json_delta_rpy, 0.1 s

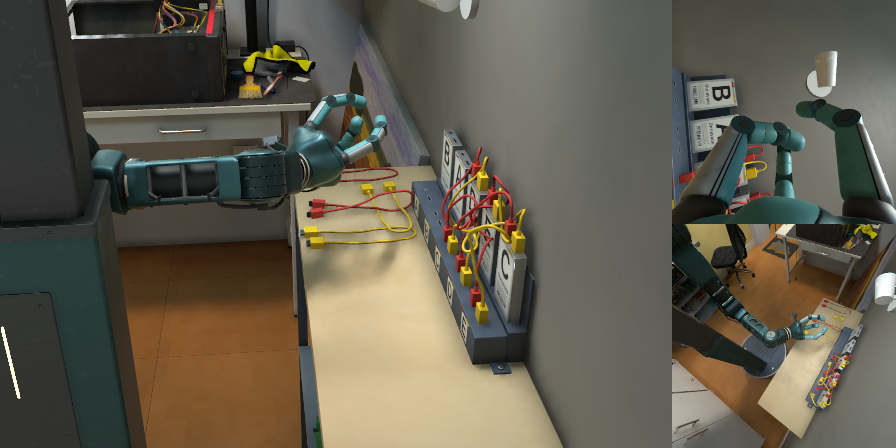R 210 -460 224, 59 -76 27, -54 -13 83, 25, tips 0 15 120, 22 13 152, -19 11 153. Base. Camera -957 -283 688, 87 -10 -48, -11 -99 0

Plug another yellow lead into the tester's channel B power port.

{"arm": {"position": {"x": 7.9, "y": 3.8, "z": -2.7}, "rotation": {"roll": -1.7, "pitch": 3.2, "yaw": 2.3}}}
